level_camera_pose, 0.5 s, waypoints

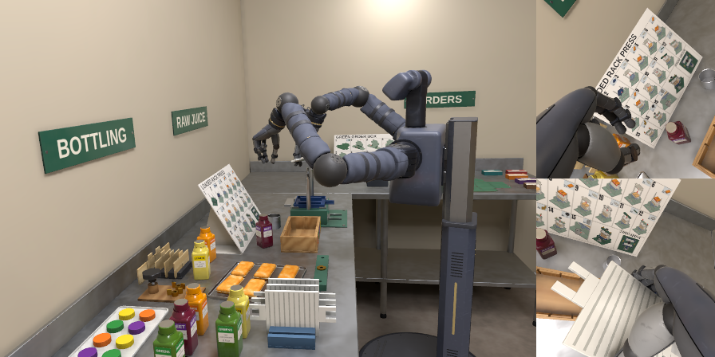R 156 290 1679, 24 94 -24, -81 33 49, 96, tips 15 -19 120, 22 112 121, 4 102 126, -12 108 121, -28 105 102. L -9 246 1465, 0 100 0, 75 0 -66, 20, tips 15 -29 124, 24 -64 125, 6 -65 125, -10 -40 66, -21 -39 60. Base. Camera 1414, -1 21 98, 100 5 0
R539572670524594476419533549096t500500500i500500500m500500500r500500500l500500500 L498562616500600500575500434020t500500500i500500500m500500500r500500500l500500500 B500500500

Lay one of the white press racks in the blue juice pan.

R540572673511599498403511523095t496510502i501493503m500493501r500494502l500502499 Lt500501500i501500500l501500499
